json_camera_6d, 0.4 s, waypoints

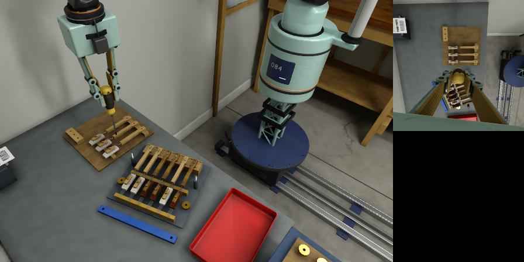R -272 -109 820, -3 70 71, 77 -44 46, 31. Base. Camera 785, 1 -70 -72
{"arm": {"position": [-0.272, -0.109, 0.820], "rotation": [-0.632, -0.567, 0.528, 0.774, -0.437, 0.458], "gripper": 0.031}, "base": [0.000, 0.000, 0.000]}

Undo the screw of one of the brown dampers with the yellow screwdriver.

{"arm": {"position": [-0.184, -0.092, 0.805], "rotation": [-0.120, -0.714, 0.690, 0.993, -0.078, 0.091], "gripper": 0.022}, "base": [0.000, 0.000, 0.000]}
